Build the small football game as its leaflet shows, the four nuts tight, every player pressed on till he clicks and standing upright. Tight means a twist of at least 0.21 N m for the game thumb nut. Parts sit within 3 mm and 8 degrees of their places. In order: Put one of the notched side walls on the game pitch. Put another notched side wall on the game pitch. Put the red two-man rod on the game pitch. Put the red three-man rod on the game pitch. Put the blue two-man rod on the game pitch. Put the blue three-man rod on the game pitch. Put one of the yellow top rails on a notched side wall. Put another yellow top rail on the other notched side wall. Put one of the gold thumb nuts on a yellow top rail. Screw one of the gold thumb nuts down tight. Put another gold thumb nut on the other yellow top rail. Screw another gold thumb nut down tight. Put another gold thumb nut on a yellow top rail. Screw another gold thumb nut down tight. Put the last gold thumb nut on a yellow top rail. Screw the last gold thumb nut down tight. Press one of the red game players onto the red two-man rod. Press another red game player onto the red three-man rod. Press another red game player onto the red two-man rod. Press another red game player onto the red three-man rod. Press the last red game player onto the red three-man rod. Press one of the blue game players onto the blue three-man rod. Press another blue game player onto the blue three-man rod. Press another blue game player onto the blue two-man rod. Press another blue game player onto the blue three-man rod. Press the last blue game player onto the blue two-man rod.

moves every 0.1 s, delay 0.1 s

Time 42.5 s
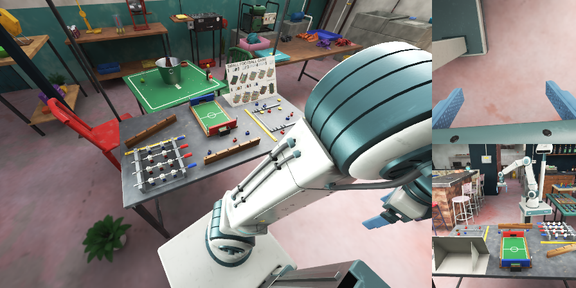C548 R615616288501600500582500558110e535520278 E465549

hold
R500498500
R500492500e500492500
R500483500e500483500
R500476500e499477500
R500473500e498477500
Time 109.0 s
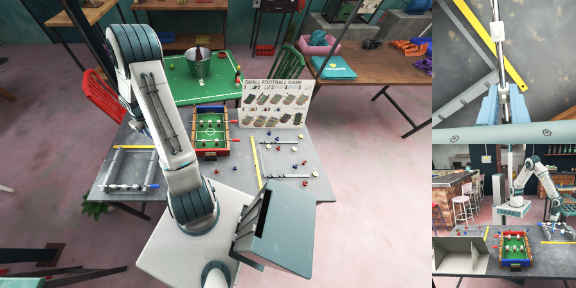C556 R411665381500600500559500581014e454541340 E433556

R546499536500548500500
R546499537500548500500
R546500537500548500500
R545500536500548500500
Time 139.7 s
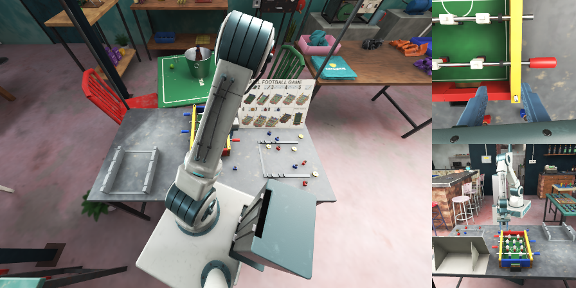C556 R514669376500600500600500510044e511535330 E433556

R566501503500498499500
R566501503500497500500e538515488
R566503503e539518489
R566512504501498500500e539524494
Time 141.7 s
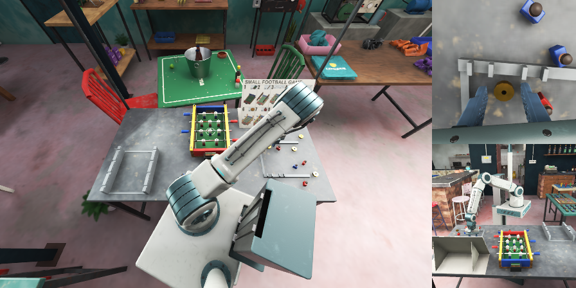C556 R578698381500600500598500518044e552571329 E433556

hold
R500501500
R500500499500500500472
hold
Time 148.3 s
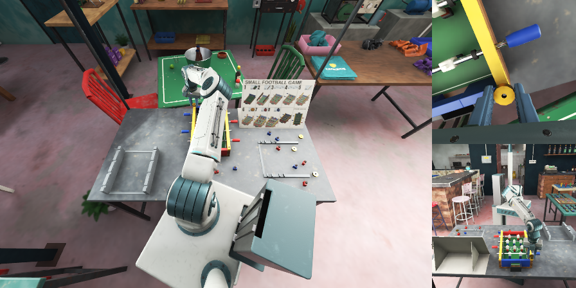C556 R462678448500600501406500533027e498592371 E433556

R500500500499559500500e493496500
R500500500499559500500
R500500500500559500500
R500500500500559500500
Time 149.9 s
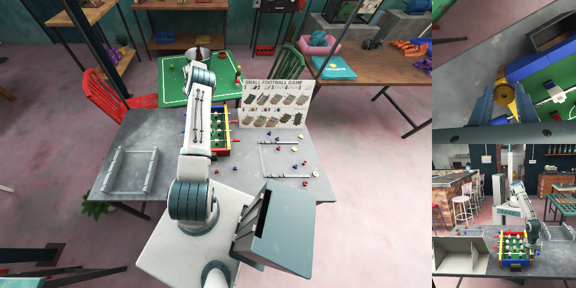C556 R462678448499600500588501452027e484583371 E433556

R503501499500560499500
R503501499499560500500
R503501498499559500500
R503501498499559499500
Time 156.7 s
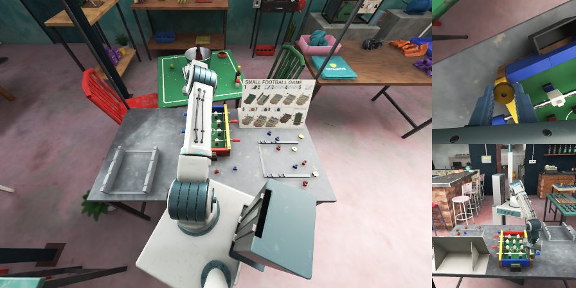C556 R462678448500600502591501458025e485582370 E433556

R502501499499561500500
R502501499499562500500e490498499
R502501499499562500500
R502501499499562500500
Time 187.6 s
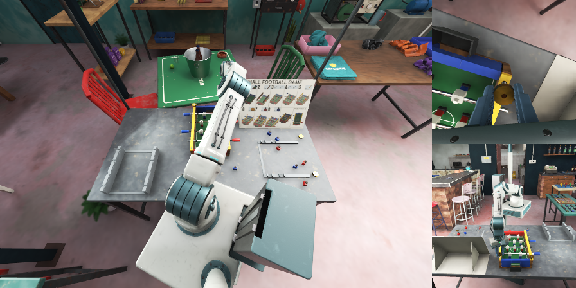C556 R513673450500600501591500542026e514585365 E433556

R500504500
R500505500
R500505500
R500506499
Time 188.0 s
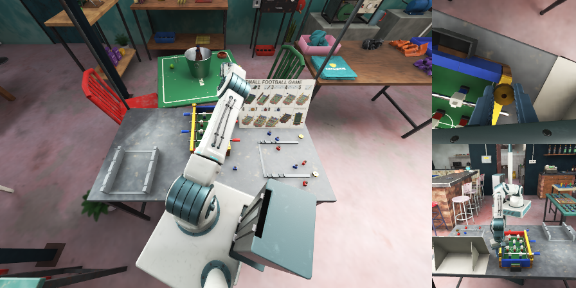C556 R513675450500600501591500542026e513587366 E433556

R500506499
R500506500
R500504500
hold
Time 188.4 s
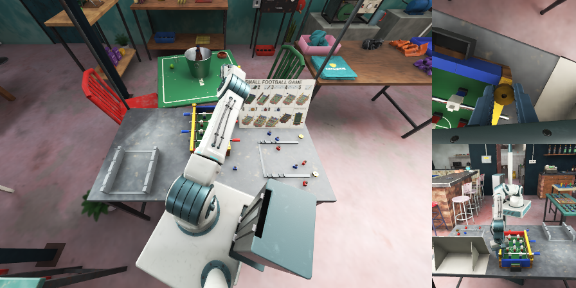C556 R513678450500600501591499542026e513588366 E433556

R500500500
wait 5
R500500500500525500500
R500500500500550500500
R500500500500563501500
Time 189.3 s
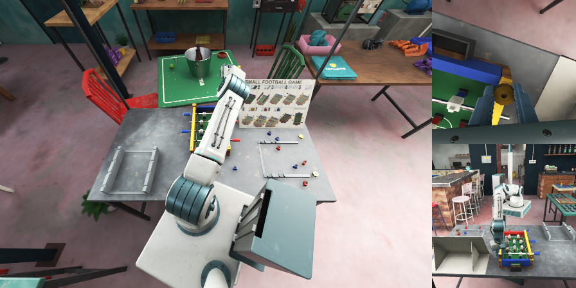C556 R513678450500600501595500532026e513588366 E433556

R500500500500563501500
R500500499499563500500e492498502
R501500499499563501500
R501500499500563501500
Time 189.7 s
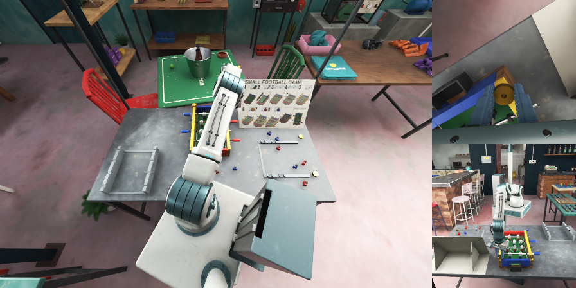C556 R513678450500600501585500447026e509586367 E433556

R501500499500563500500
R501500499499563500500
R501500499499563500500
R501500499499564500500e492499501
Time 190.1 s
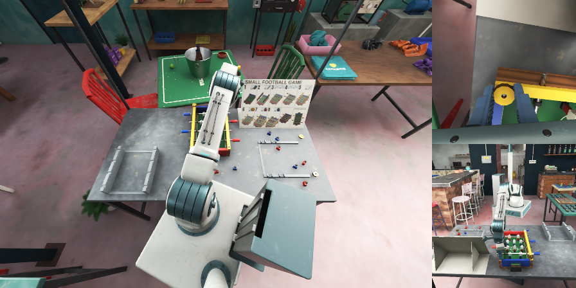C556 R513678450500600501513501401026e505585368 E433556

R501500499499564499500
R501500499499563500500
R501500499499563500500
R501500499499563500500
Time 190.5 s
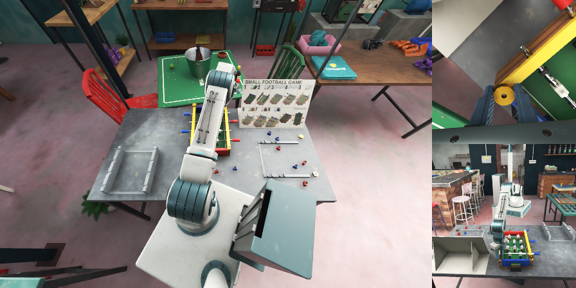C556 R513678449500600501432500427026e501584369 E433556

R501500500499559500500
R501500500499539499500
hold
R501500500500503500500
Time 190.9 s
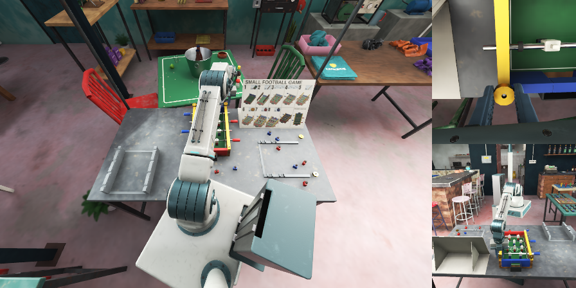C556 R513678449499600501400500494026e496584370 E433556

hold
hold
R500500500
hold
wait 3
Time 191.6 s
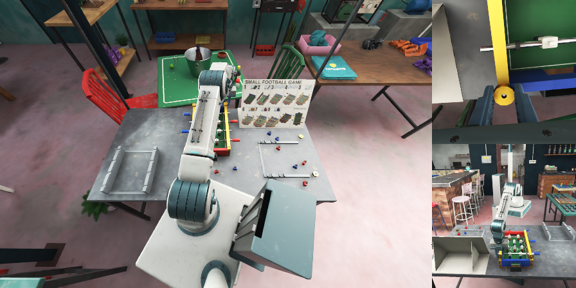C556 R513678449499600501400499497025e496584370 E433556

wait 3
R501500500500491500512
R502500500500480499500
R502500500500463500500
R500500500500448500500
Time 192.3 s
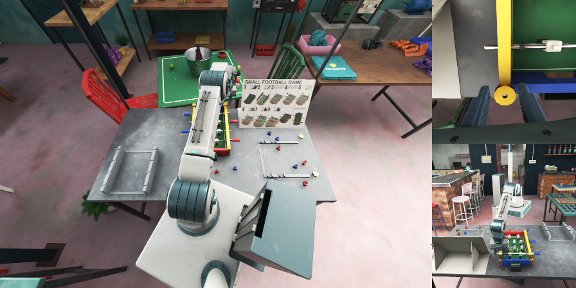C556 R513678449500600500401500485037e496584370 E433556

R499500500501440500500
R499500500501438500500
R499500500501438500500
R500500501500438500500e514503497
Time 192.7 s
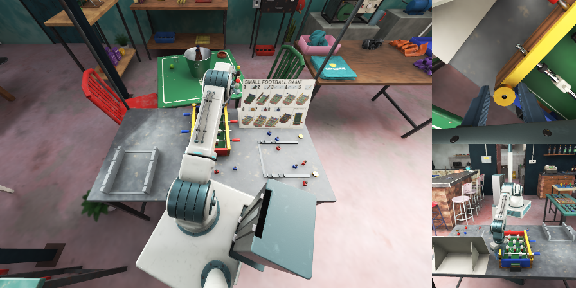C556 R513678449500600501440501420037e500584369 E433556

R499500501500438500500
R500499500500438500500
R499500499500438500500
R499500499500438501500
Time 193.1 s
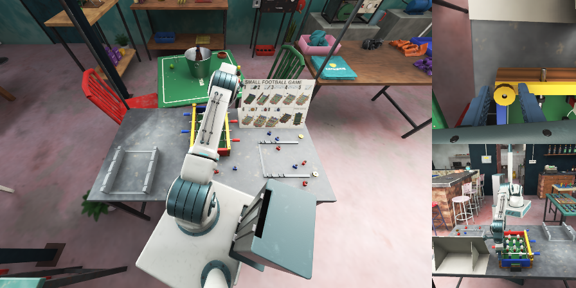C556 R513678450500600501523501403037e504585368 E433556

R500500500500438501500
R500499500501438500500
R499499500501438500500e512504497
R499500500501438500500
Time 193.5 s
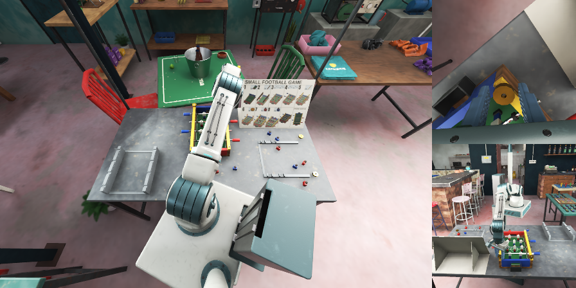C556 R513678449499600501589501454037e508586367 E433556

R501500500500438500500
R500500500500443500478
R500500500500471500500
R500500500500504500500
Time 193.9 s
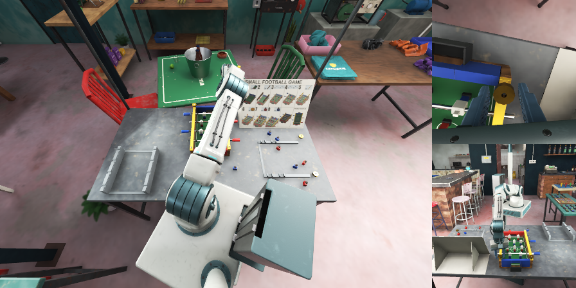C556 R513678449499600500593501537030e512588367 E433556

R500500500500534500500
R500500500500552500500
R500500500500561500500e493495502
R500500500499562500500
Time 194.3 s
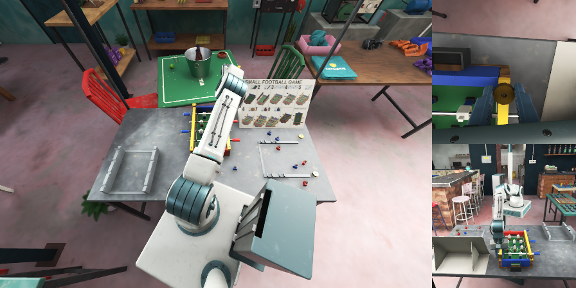C556 R513678450499600501600501505027e511587367 E433556

R500500500499562500500
R500500500499562500500
R500500500500562500500e492497503
R500501500499562500500
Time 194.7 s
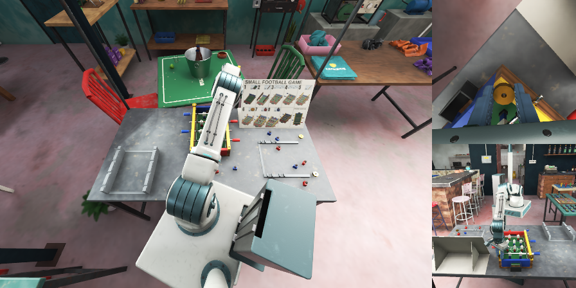C556 R513678450499600501568501427027e507586368 E433556

R501501500499562500500
R501501500499563500500
R501501500499563499500
R501501500499562499500
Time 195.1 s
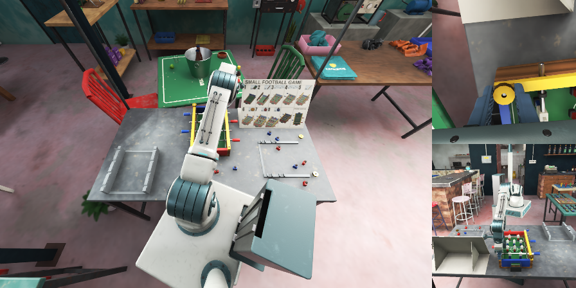C556 R513678450499600501488501401027e503585369 E433556

R501500500499562499500e491500502
R501500500499562500500
R501500500500562500500
R501500500500558500500
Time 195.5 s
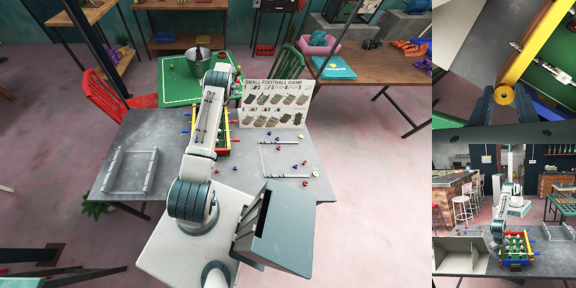C556 R513678450500600500416500445027e498585370 E433556

R501500500499538499500
R501500500499516499500
R501500500500503500500
hold
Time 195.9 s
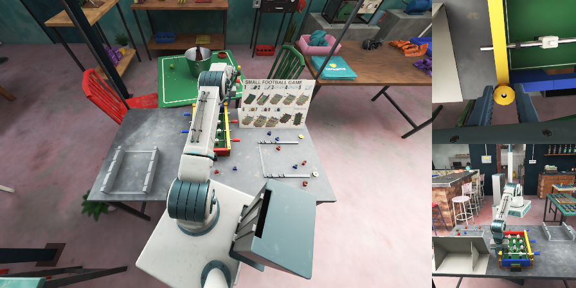C556 R513678450500600500400500498027e495585370 E433556

hold
R501500500500490500510
R501500500500479500500
R501500500500462500500
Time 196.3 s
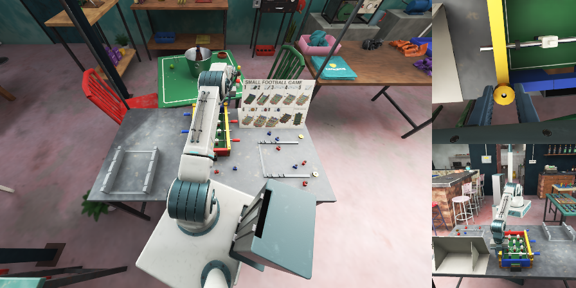C556 R513678450500600500400500494031e495585370 E433556

R500500500501448500500
R499500500501439500500
R500500499500438500500e514500497
R499500500500438500500
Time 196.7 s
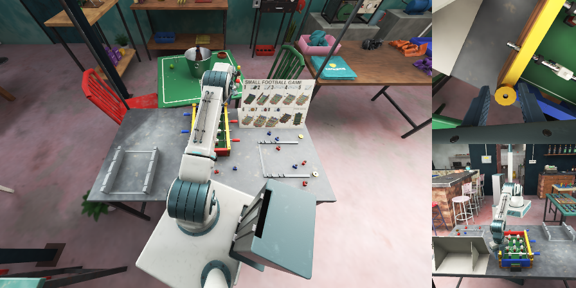C556 R513678450500600501424500435037e498585370 E433556

R500500500500438501500
R499500500500437501500
R499500500500438501500
R500499500501438500500
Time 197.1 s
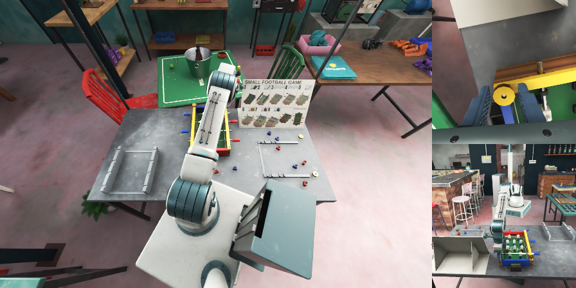C556 R513678450499600500502500400037e503585369 E433556

R500499500501438500500
R500499500501438500500e513503497
R500500500500438500500
R500500500500438500500
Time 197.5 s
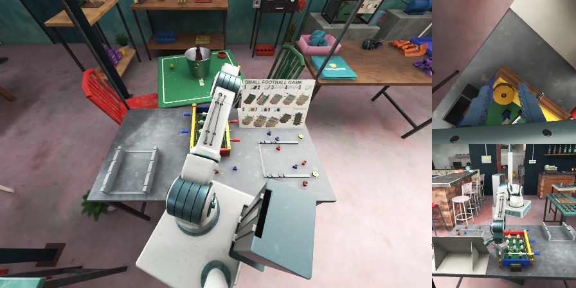C556 R513678450500600500577501436037e507586368 E433556

R499500500500438500500
R499500499500438500500
R500500500500443500479
R500500500500470500500
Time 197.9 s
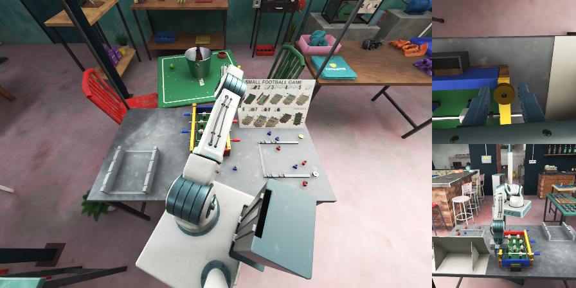C556 R513678449500600500598500518037e511588367 E433556

R500500500500503500500
R500500500500534500500e499499500
R500500500500553500500
R500500499500561500500
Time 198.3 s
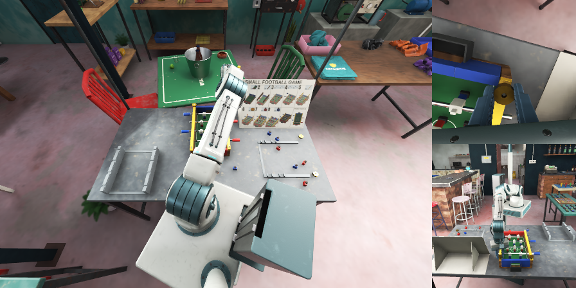C556 R513678450500600500597500526026e511588367 E433556

R500500499500562500500
R500500499499562500500
R500500499499562500500
R500500499499562500500
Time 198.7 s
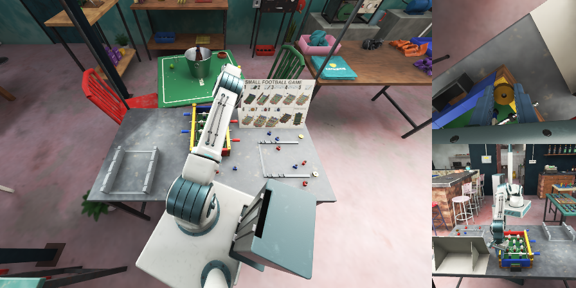C556 R513678450499600500583501444025e508586368 E433556

R500500499499562500500e493499502
R500501499499562500500
R501501499499562500500
R501501499499562499500
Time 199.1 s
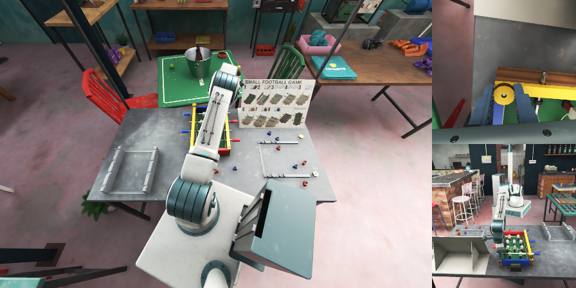C556 R513678450499600501511501401025e504585368 E433556

R501501500499563499500
R501501500499562499500
R501501500499562500500e492501501
R501501500499562500500
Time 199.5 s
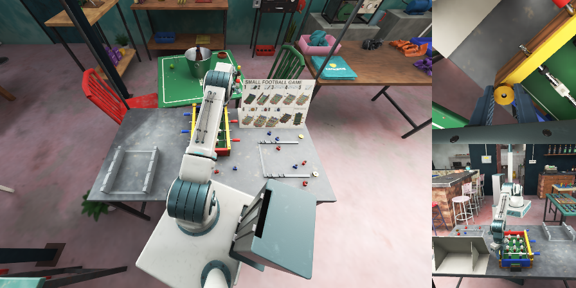C556 R513678450499600501431500428025e499584370 E433556

R501501500499558500500
R501500500499538499500
R501500500499516499500
hold
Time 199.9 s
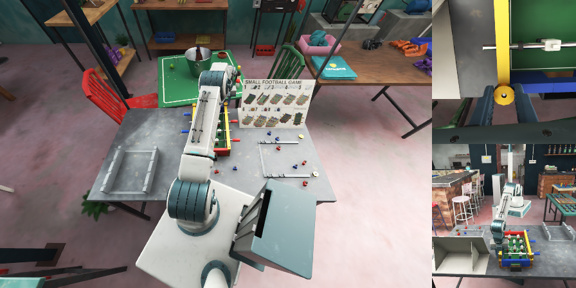C556 R513678450500600501400500494025e496585370 E433556

R501500500500500500500
hold
hold
R502500500500490500512
R501500500500479500500
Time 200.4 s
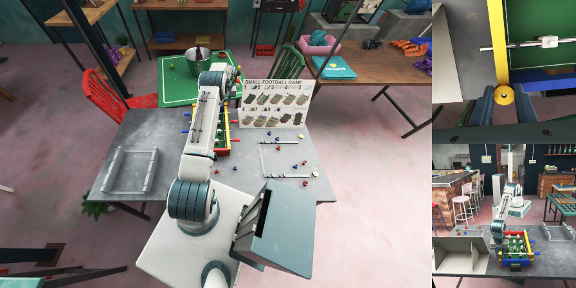C556 R513678450500600500400500497025e495585370 E433556

R501500500500462500500
R501500500501447500500
R501500500501439500500
R500500500500437500500e514501497
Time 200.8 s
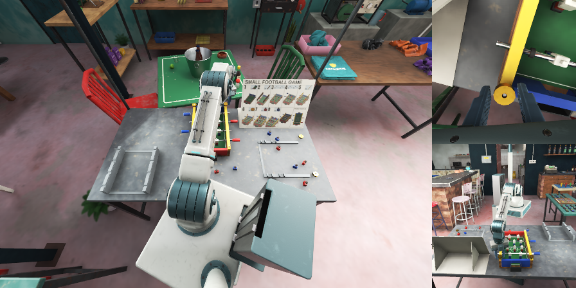C556 R513678449500600500412500452037e498585370 E433556

R499500500500438500500
R500500500500438501500
R499500500501438501500
R499500500501438500500
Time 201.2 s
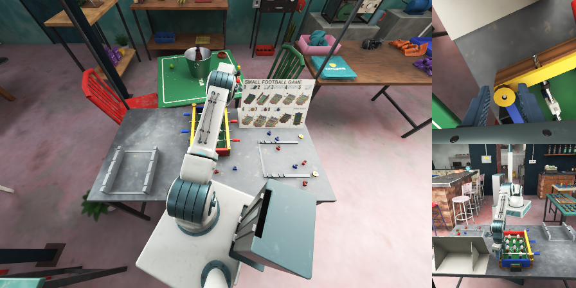C556 R513678449500600500480500402037e502585369 E433556

R500500500501438500500
R499499500500438500500
R500500500500438500500e512505498
R499499500500438500500
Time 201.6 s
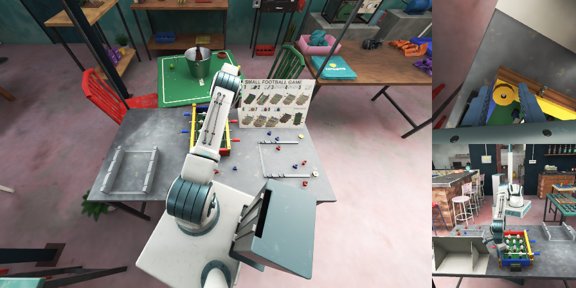C556 R513678450499600501562501421037e506586368 E433556

R500500500500438500500
R499500500500438500500
R500500500501438500500
R500499500501443500478
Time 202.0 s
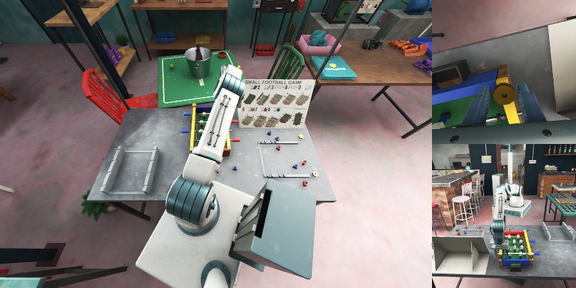C556 R513679450500600500600500497037e510588367 E433556

R500499500500471500500e506504498
R500500500500504500500
R500500500500534500500
R500500500499552500500
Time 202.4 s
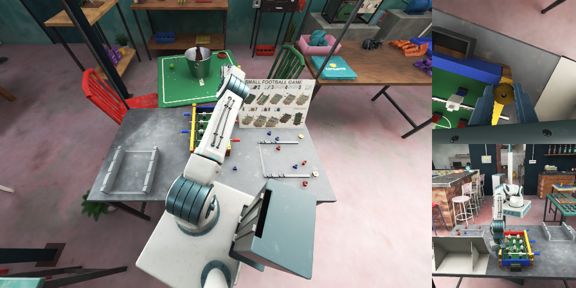C556 R513678450500600500592500538026e513588367 E433556

R500501500499561500500
R500501500500562500500
R500501500500562500500e493496501
R500501499499562500500
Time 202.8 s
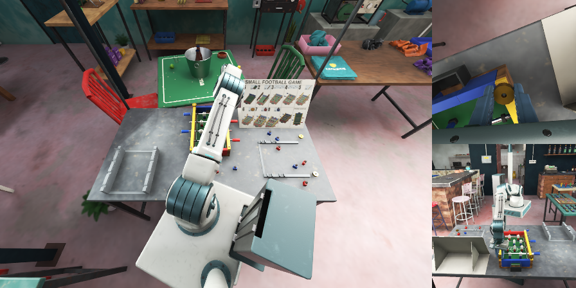C556 R513678450500600501593501463026e509587368 E433556

R500501499499562500500
R500501499499562500500
R500501499499562500500
R501501499499562500500
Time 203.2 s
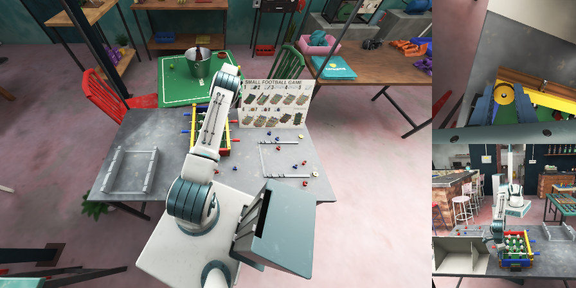C556 R513678450499600501531501405025e505585368 E433556

R501501499499562499500e492499501
R501501500499562499500
R501501500499562499500
R501501500499562500500
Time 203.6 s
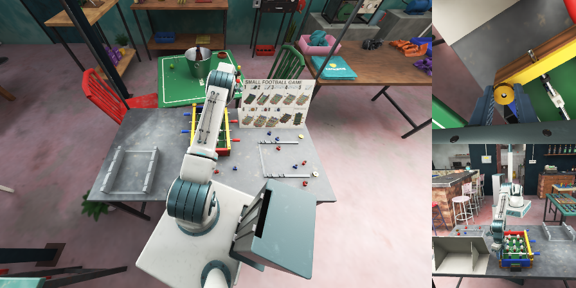C556 R513678450500600501448501415026e501584369 E433556

R501501500499562500500
R501501500499558500500
R501501500499538499500
R501501500499516500500
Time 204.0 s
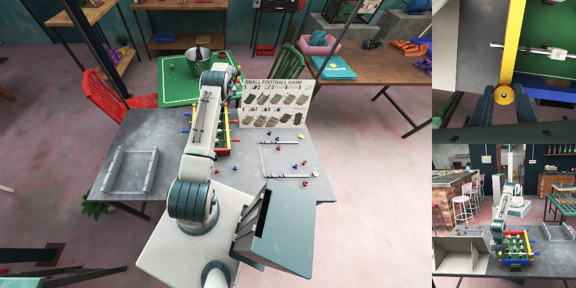C556 R513678450499600501402500483025e496585370 E433556

R501501500500503500500
hold
hold
hold
R501501500500491500512
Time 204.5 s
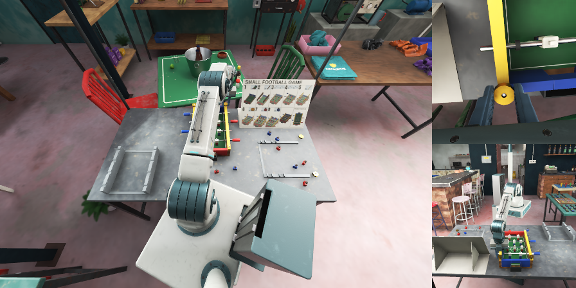C556 R513678450500600500400500497025e495585370 E433556

R501501500500480500500
R501501500500462500500
R500499500501447500500e512498498
R500499500501439500500
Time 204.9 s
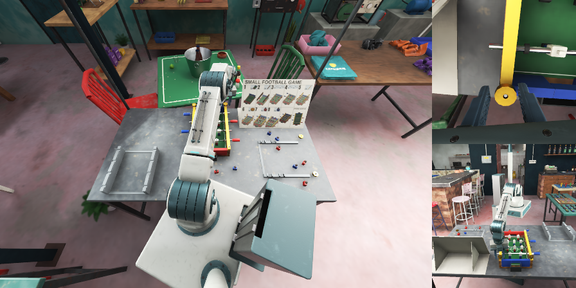C556 R513679449500600500404500471037e496585370 E433556

R500499500501438500500
R499500500501438500500
R499500500500438500500
R500500500500438500500
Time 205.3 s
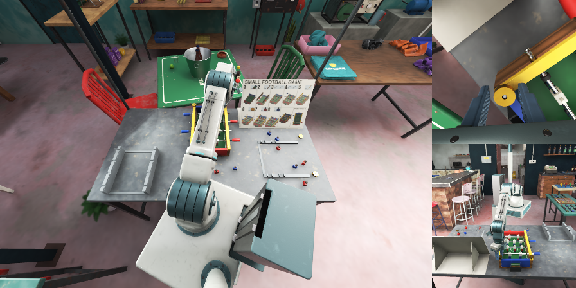C556 R513678449500600501460501409037e501584369 E433556

R499500500500438501500e514504497
R499500500500438501500
R500499500501438500500
R500499500501438500500
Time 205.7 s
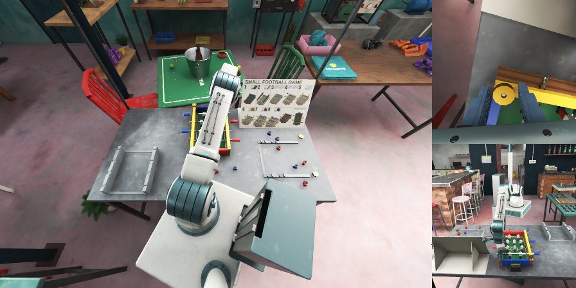C556 R513678450499600500544501410037e506586368 E433556

R499499500501438500500
R500500500500438500500
R499500500500438500500e511507498
R500500500500438500500
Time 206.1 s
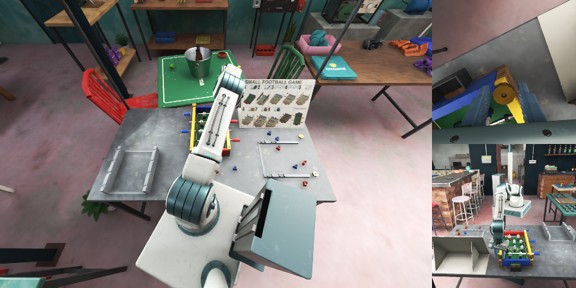C556 R513678450499600501597501475037e509587367 E433556

R501500500501444500478
R500500500500471500500
R499500500500504500500
R499500500500534500500
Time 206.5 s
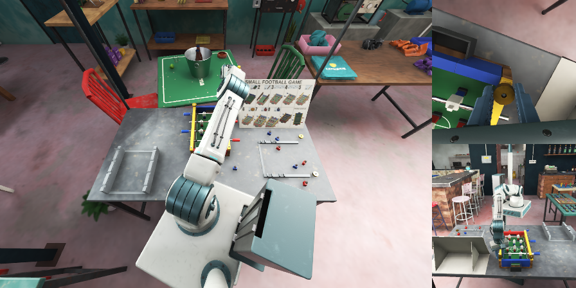C556 R513678450499600500590500544027e513589367 E433556

R500500500500552500500
R500500500499560500500
R500500499499562500500e493497502
R500500499499562500500
